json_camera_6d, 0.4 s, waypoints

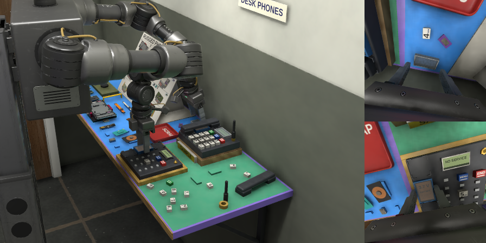R -139 88 1671, 1 89 45, 48 39 -79, 43. L 64 -23 1890, 25 80 55, -47 -39 79, 74. Base. Camera 881, 0 -89 -45
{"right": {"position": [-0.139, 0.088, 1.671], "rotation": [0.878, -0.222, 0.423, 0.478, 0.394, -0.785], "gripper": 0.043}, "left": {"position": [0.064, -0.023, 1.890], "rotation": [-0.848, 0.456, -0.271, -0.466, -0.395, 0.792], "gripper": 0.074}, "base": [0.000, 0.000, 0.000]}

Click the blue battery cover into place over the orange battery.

{"right": {"position": [-0.139, 0.088, 1.671], "rotation": [0.879, -0.221, 0.423, 0.477, 0.393, -0.786], "gripper": 0.058}, "left": {"position": [0.065, -0.010, 1.896], "rotation": [-0.848, 0.455, -0.272, -0.466, -0.395, 0.792], "gripper": 0.074}, "base": [0.000, 0.000, 0.000]}
